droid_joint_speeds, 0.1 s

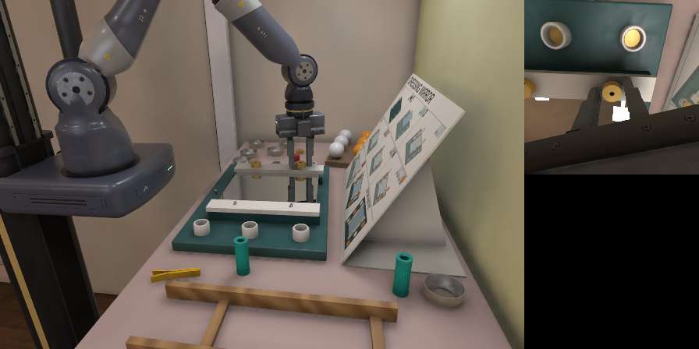R joints -23 48 89 -1 43 95, 485 179 67, 0 -1 -100, 95 32 0, 33. Torso joints 535. Base. Camera 558 -658 375, -19 91 -37, 98 18 -5

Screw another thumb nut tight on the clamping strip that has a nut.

[0.03, 0.04, -0.05, 0.07, 0.08, -2.23, 0.70, 0.000, 0.000, 0.000, 0.00]
